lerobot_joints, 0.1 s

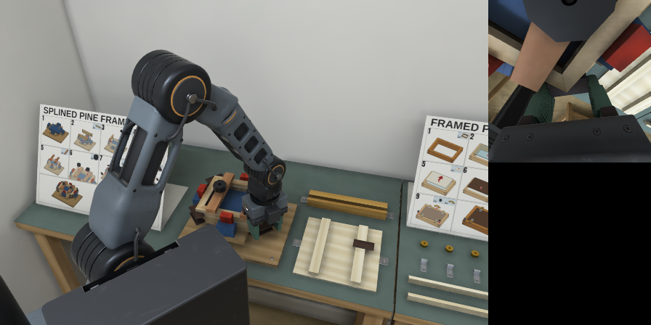R joints 81 26 124 1 30 -76, 119 -361 100, 1 1 -100, -11 -99 -1, 51. Torso joints 572. Base. Camera -496 62 882, 68 -41 -61, -55 -84 -4
{"j1.pos": 81.0, "j2.pos": 25.8, "j3.pos": 124.5, "j4.pos": 1.2, "j5.pos": 30.0, "j6.pos": -75.6, "grip.pos": 54, "t1.pos": 572.2, "forward.pos": 0.0, "left.pos": 0.0, "turn_left.pos": 0.0}

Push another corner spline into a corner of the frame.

{"j1.pos": 80.5, "j2.pos": 25.9, "j3.pos": 124.3, "j4.pos": 1.3, "j5.pos": 30.1, "j6.pos": -75.2, "grip.pos": 44, "t1.pos": 572.2, "forward.pos": 0.0, "left.pos": 0.0, "turn_left.pos": 0.0}
